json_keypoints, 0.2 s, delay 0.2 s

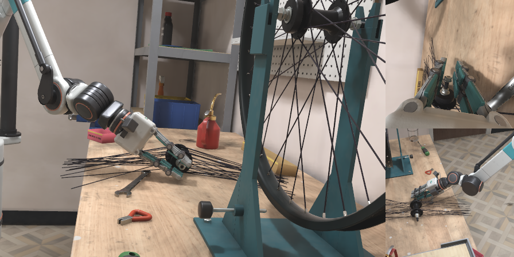R 788 112 39, 76 39 -51, -41 -33 -85, 23. Camera 1302 -673 275, -52 84 -15, 84 54 10
{"arm": {"points": [695.8, 65.2, 100.4, 796.3, 118.9, 57.0, 778.8, 104.6, 20.2]}}

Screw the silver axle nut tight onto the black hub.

{"arm": {"points": [688.6, 58.5, 80.9, 790.4, 113.2, 46.7, 784.1, 107.9, 26.6]}}
